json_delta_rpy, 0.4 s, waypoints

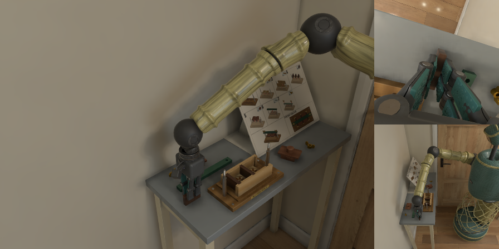R 795 157 45, 0 1 -100, 96 -26 0, 11. Camera 301 778 805, 53 -66 -53, -80 -59 -6

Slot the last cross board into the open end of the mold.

{"arm": {"position": {"x": -1.2, "y": -1.2, "z": 23.6}, "rotation": {"roll": 0.0, "pitch": 0.0, "yaw": -0.5}, "grip": 0.00}}
